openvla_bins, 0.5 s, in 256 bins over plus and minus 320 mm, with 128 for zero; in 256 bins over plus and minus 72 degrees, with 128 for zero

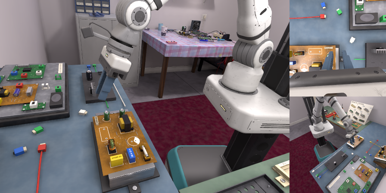R -123 -10 490, -42 85 32, -42 -49 76, 24. Camera 358, 9 -86 -51

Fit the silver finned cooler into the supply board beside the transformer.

115 112 153 120 202 172 56
